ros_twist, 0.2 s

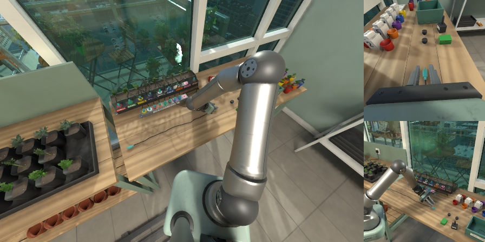R 567 56 51, 54 -61 -57, -75 -66 0, 23. Base. Head 11 56. Camera 3 164 662, 55 11 -83, 20 -98 0

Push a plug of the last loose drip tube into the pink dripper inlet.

twist: {linear: {x: 0.001, y: -0.001, z: -0.017}, angular: {x: 0.00, y: 0.00, z: 0.00}}
gripper: {position: 0.023}
cmd_vel: {linear: {x: 0.000, y: 0.000}, angular: {z: 0.00}}
head: {pan: 0.00, tilt: 0.00}
